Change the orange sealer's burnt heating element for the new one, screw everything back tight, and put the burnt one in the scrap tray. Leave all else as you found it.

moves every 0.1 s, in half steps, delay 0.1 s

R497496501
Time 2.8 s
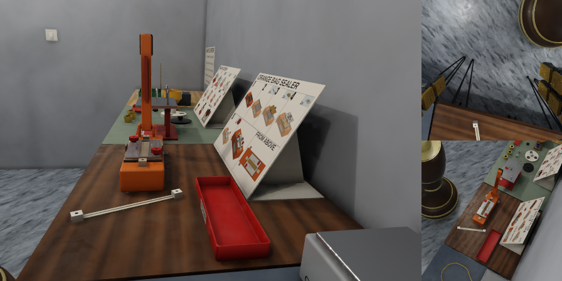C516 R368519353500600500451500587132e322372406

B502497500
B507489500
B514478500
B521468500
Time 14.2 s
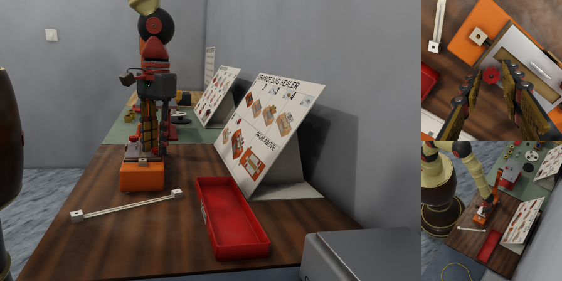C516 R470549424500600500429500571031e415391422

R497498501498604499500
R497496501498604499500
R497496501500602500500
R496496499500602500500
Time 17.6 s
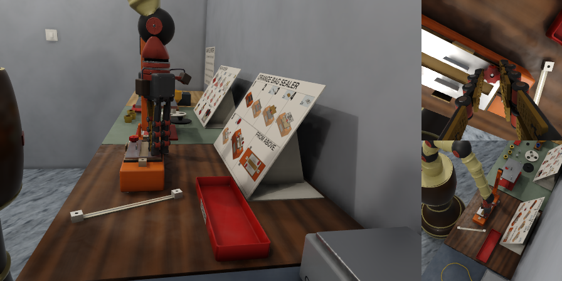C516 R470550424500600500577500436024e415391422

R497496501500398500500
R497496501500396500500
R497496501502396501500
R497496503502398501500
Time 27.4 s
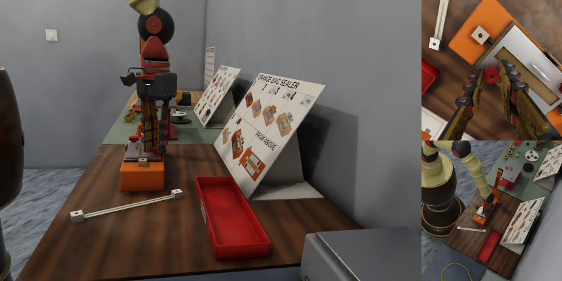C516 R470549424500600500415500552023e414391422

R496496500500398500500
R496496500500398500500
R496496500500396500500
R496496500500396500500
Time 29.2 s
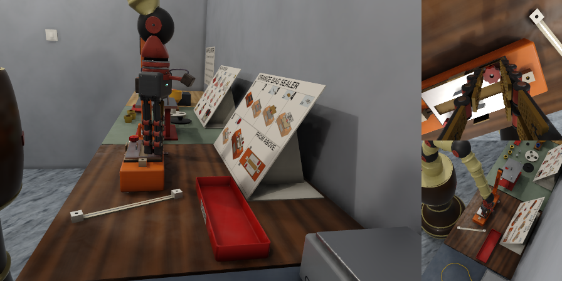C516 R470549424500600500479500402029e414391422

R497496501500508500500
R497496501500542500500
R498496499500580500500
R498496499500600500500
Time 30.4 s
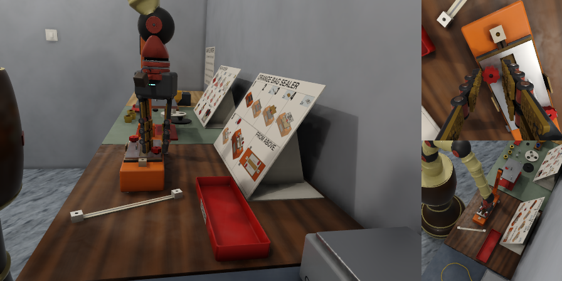C516 R470549424500600500405500530032e414391422

R497498501500602500500
R497496501500602500500
R498496499498602499500
R496496499498602499500
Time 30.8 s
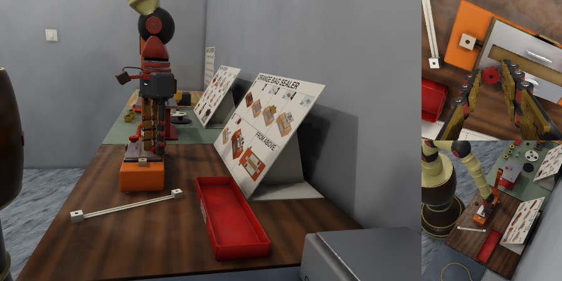C516 R470549424500600500461500592032e414391422

R496496500500604500500
R497496501500604500500
R499496502500602500500
R497498501500602500500
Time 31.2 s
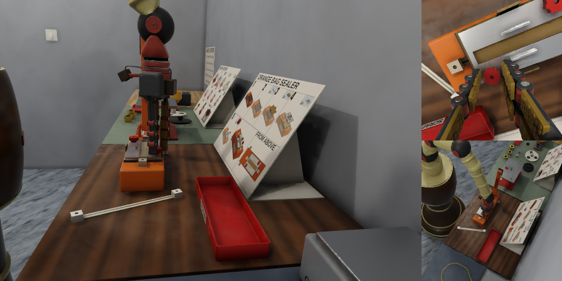C516 R470549424500600500537500593032e414391422

R497496501500602500500
R497496501500602500500
R497496501498604499500
R496498500498604499500
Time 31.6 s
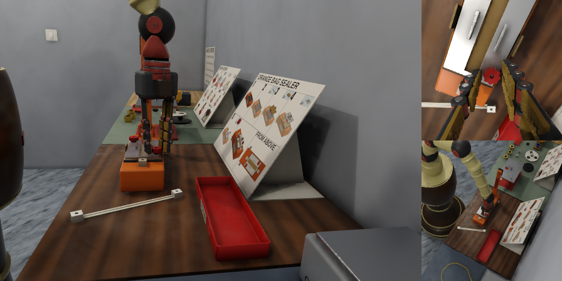C516 R470549424500600500587500550032e414391422

R497496501501602498500
R498496499501602498500
R498496499500602500500
R497498501500602500500
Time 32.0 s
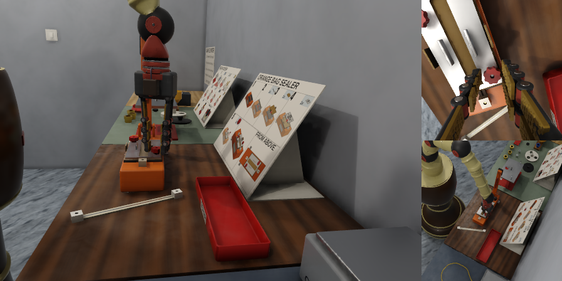C516 R470549424500600500597500475032e414391422

R497496501500604500500
R497496501498604499500
R497496501498596499500
R497496501500558500500
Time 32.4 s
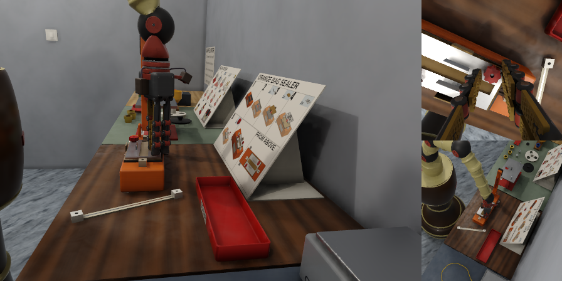C516 R470549424500600500551500414032e414391422

R497496501500520500500
hold
R497498501500500500486
hold
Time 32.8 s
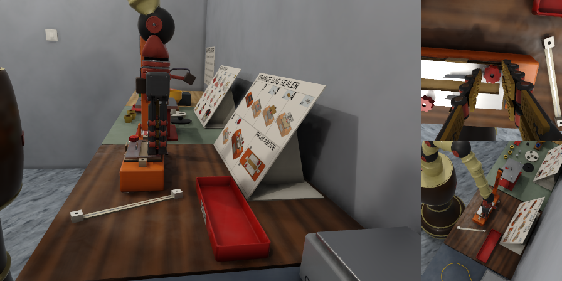C516 R470549424500600500527500404032e414391423

hold
hold
hold
hold
hold
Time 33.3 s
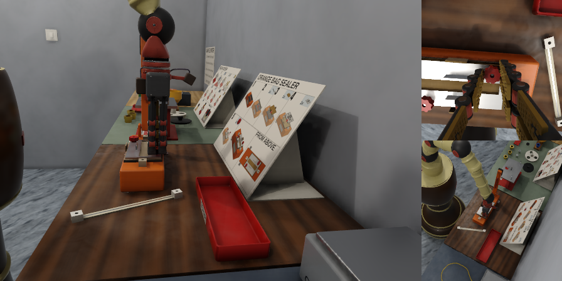C516 R470549424500600500527500404024e414391422

hold
R497496501500492500500
R497496501500456500500
R497496501500418500500
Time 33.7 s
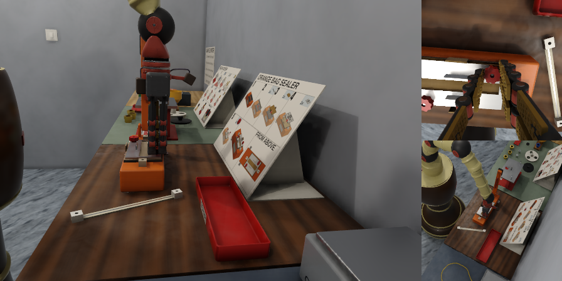C516 R470549424500600500533500406023e414391423

R497496501501402498500
R497496501501398498500
R497496501500398500500
R497496501500398500500
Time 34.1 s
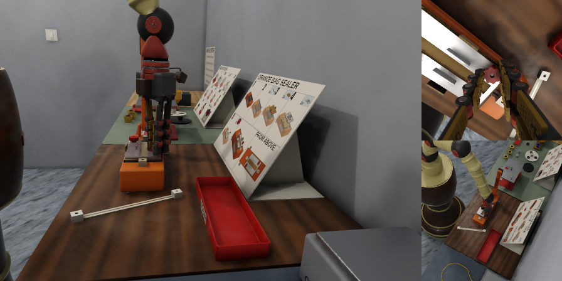C516 R470549424500600500583500444023e414391423

R497496501500396500500
R497496501502396501500
R497496503502398501500
R497496503500398500500
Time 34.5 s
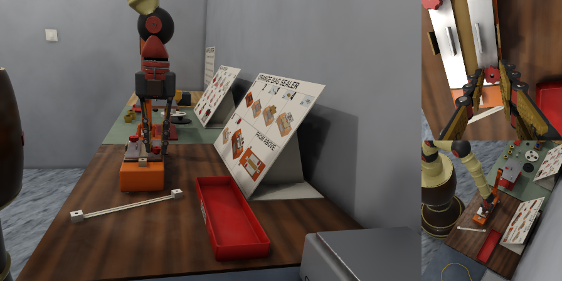C516 R470549424500600500598500518023e414391422

R497496503500396500500
R497496503502396501500
R497496503502398501500
R497496503500398500500
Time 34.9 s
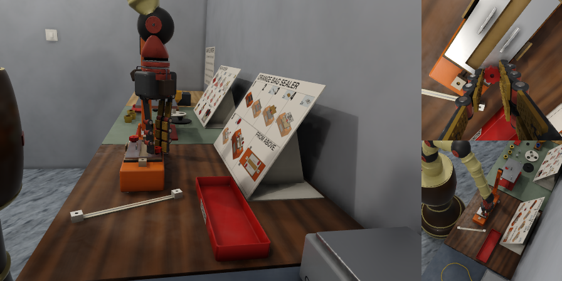C516 R470549424501600500558500581023e414391422

R495496502500398500500
R495496502499398502500
R495496502499396502500
R495496502500396500500
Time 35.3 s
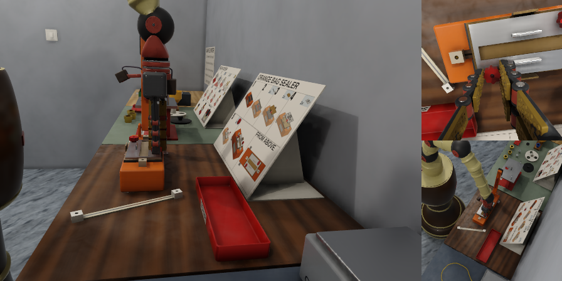C516 R470549424500600500476501597023e414391423

R495496502502398501500
R495496502499398502500
R493496501499398502500
R493496501500398500500
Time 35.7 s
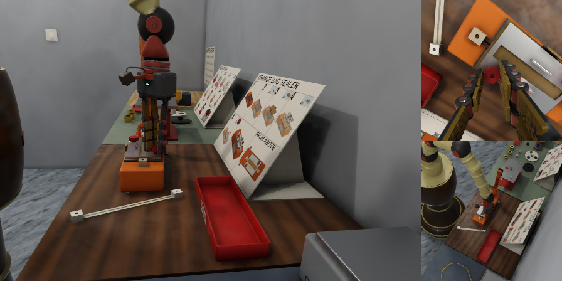C516 R470549424500600499415501552023e414391423

R494496500500396500500
R494496500499396502500
R494496500499398502500
R496496500499398502500
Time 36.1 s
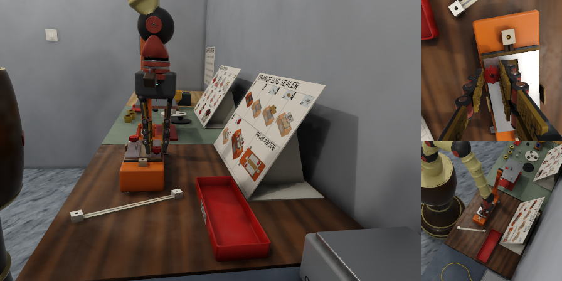C516 R470549424501600500401501487023e414391423

R496496500499398502500
R496496500500396500500
R496496500500396500500
R496496499499404502500
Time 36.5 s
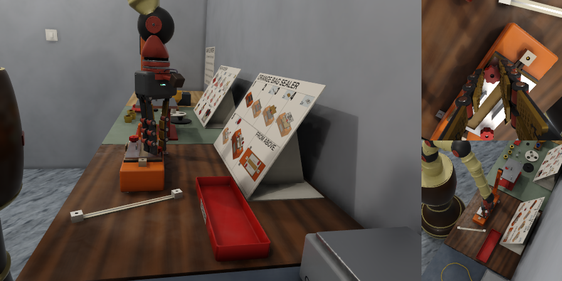C516 R470549424501600500438500422023e414391422

R496496499500440500500
hold
hold
hold
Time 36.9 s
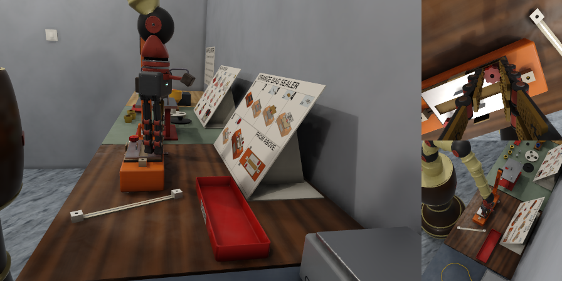C516 R470549424500600500479500402023e414391422

R496496499500500500515
R496496499500500500508
hold
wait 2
R499496502
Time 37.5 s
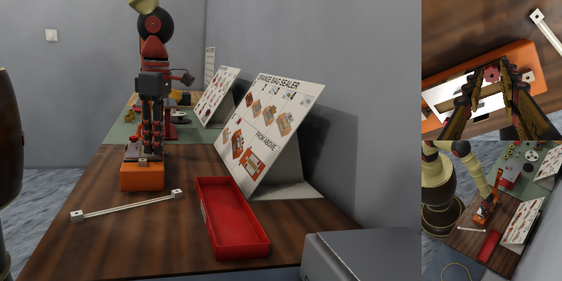C516 R469549424500600500480500402032e414391422

R499496502500524500500
R499496502500566500500
R497496501500594500500
R497496501498602499500
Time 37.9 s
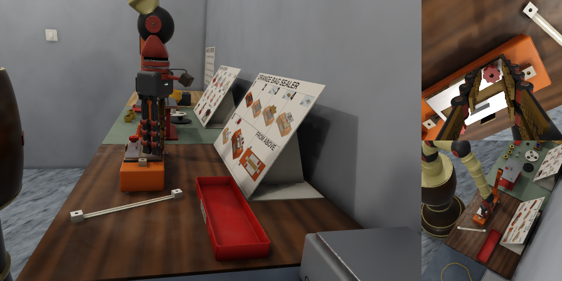C516 R470549424500600500450500414031e414391422

R498498499498602499500
R497498501500602500500
R497496501500602500500
R497496501500604500500
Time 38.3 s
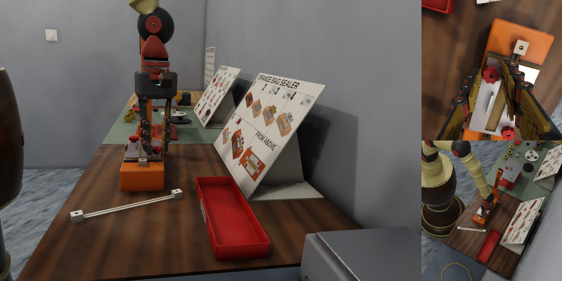C516 R470549424500600500407500464031e414391422

R497496501500604500500
R498496499500602500500
R498496499500602500500
R497496501500602500500
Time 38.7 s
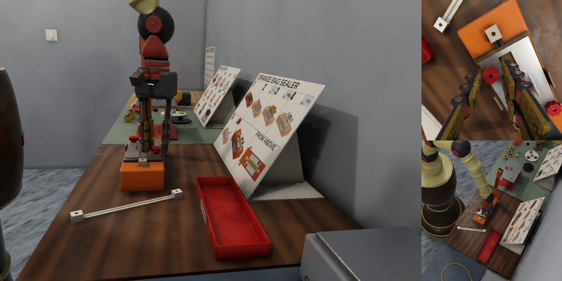C516 R470549424500600500408500539031e414391422

R497498501500602500500
R497498501498602499500
R498496499498604499500
R497496501500604500500
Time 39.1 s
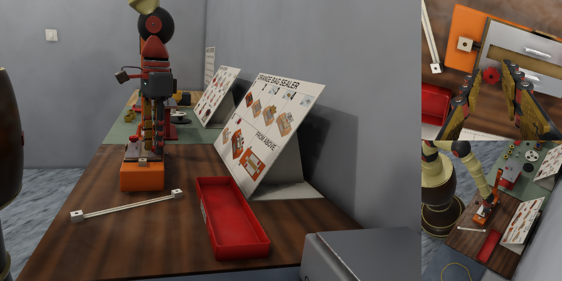C516 R470549424500600500470501596031e414391423

R497496501500602500500
R497496501500602500500
R497496501500602500500
R497496501500602500500
